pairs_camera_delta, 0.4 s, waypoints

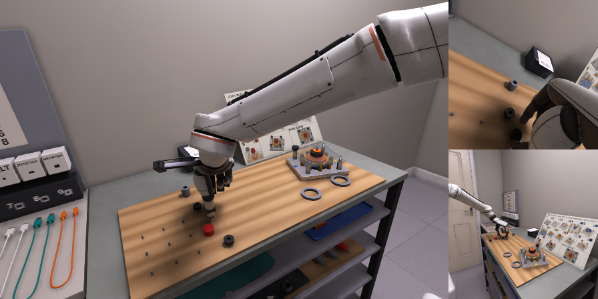R -43 156 661, 8 90 42, -18 -40 90, 20, tips 22 38 177, 22 96 178, 9 62 105, -14 57 94, -30 56 85. Base. Camera 1257, -8 -91 -42

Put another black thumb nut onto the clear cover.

position x=+1 y=+12 z=+5 rotation rx=-0.1 ry=-0.4 rz=-0.3 thumb thumb_x=+0 thumb_y=+0 thumb_z=+0 index index_x=+0 index_y=-1 index_z=+0 middle middle_x=+0 middle_y=+1 middle_z=+0 ring ring_x=+0 ring_y=+0 ring_z=+0 little little_x=+0 little_y=-1 little_z=+0 | base forward=+0 left=+0 turn_left=+0.0
